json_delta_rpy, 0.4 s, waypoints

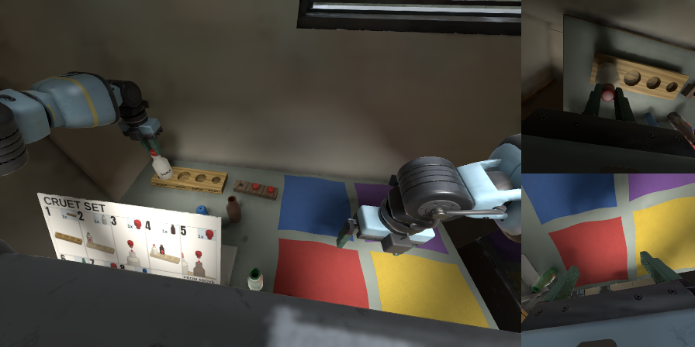R 330 -204 983, 0 0 -100, 0 -100 0, 110. L 595 462 955, 0 -1 -100, -1 -100 1, 23. Base. Head 8 48. Camera 133 11 1407, 66 9 -74, 14 -99 0

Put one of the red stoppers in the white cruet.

{"right": {"position": {"x": -0.1, "y": 0.0, "z": 0.3}}, "left": {"position": {"x": 0.0, "y": 0.0, "z": 17.0}, "rotation": {"roll": -0.1, "pitch": 0.1, "yaw": 0.0}, "grip": 0.00}, "base": {"forward": 0.1, "left": 0.0, "turn_left": 0.0}}
